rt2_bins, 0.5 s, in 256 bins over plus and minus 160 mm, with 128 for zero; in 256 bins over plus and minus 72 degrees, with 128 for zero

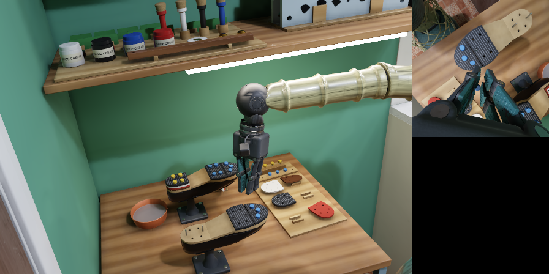R 594 173 193, -13 16 -98, 79 61 0, 11. Base. Camera -201 464 792, 86 -20 -46, -28 -96 -10

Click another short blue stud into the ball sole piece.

0 96 168 130 128 128 128 254 128 128 128
